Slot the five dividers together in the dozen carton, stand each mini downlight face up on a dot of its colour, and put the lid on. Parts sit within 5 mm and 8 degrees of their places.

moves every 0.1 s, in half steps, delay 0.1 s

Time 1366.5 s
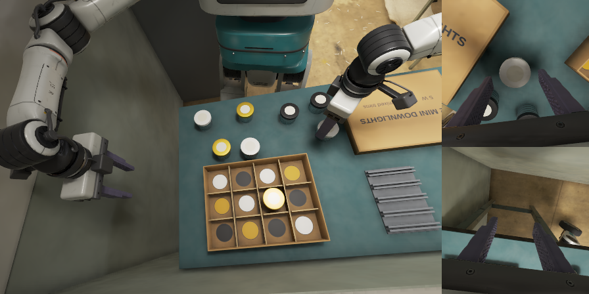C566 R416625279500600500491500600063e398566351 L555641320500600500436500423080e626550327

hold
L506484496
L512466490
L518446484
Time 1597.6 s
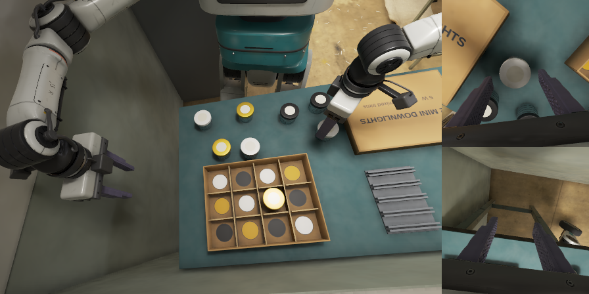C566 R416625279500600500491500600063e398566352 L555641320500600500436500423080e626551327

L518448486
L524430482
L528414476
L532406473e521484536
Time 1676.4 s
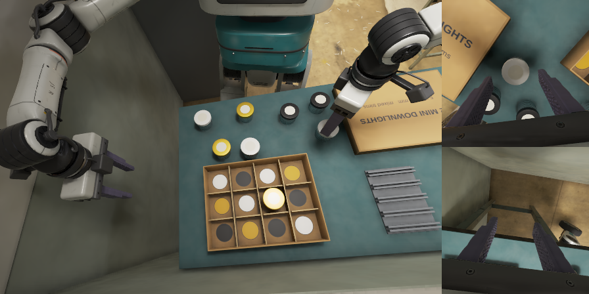C566 R416625279500600500491500600063e398566351 L556635319501600500436500423080e627549329

L498520500
L500506500
hold
hold
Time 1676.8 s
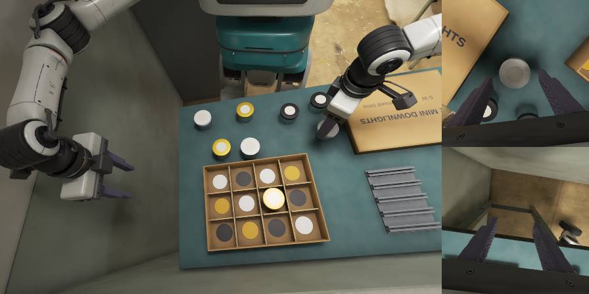C566 R416625279500600500491500600063e398566351 L555641320500600500436500423080e626551327

L504484496
L510468490
L518448484
L524430480
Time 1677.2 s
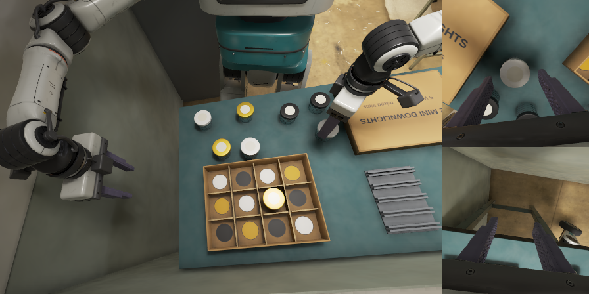C566 R416625279500600500491500600063e398566351 L556637319500600500436500423080e628550329

L530414475
L532406473e525482538
L530412477
L526424480
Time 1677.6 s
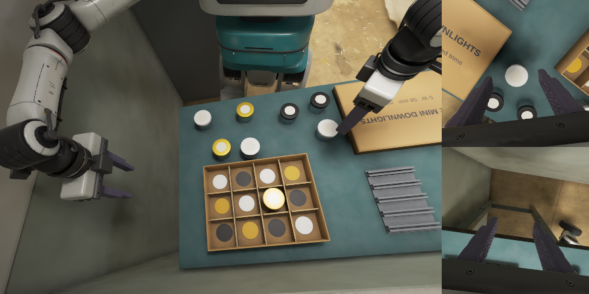C566 R416625279500600500491500600063e398566351 L562619314499600500436499423080e634548337

L520444484
L512464490
L506482496
hold
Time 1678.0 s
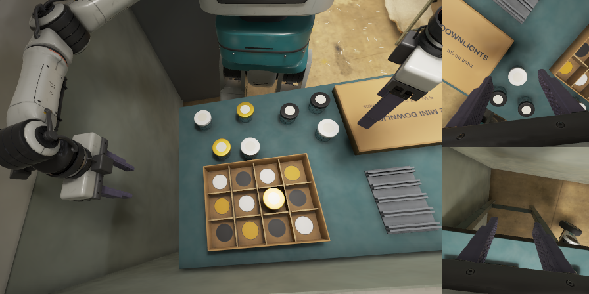C566 R416625279500600500491500600063e398566352 L566606311500600500436500423080e635546340

hold
hold
L492516504
L486534510
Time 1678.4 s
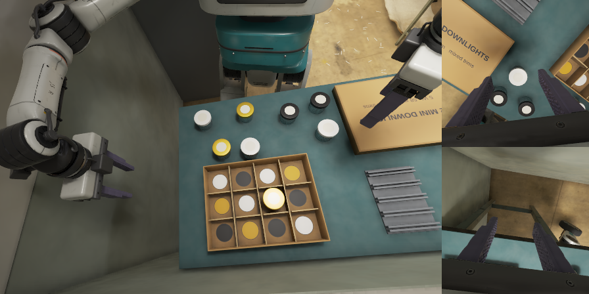C566 R416625279500600500491500600063e398566352 L566606310500600500436500423080e635546340

L478554518498500500500
L470570525e488502482
L466584529e480500472
L464592529
